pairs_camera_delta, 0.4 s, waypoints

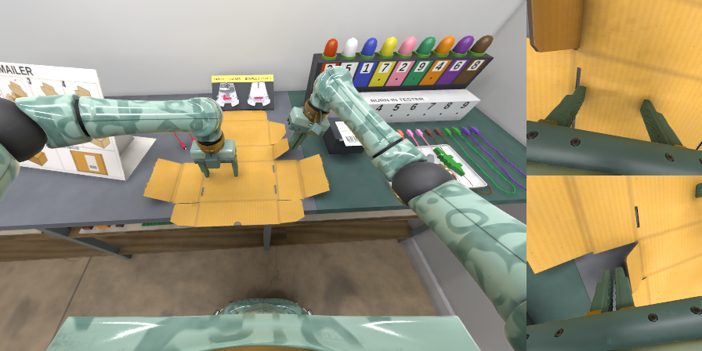R 99 -100 597, -33 57 75, -94 -15 -30, 6. L -131 -9 566, 0 58 81, 100 -3 1, 80. Base. Head 0 54. Camera 470, 0 -58 -81

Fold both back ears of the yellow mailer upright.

R: position x=-44 y=-9 z=-17 rotation rx=+0.5 ry=+6.7 rz=-4.8 grip=+2 | L: position x=-1 y=+2 z=+3 rotation rx=-0.1 ry=+0.1 rz=-0.1 | base forward=+0 left=+0 turn_left=+0.0
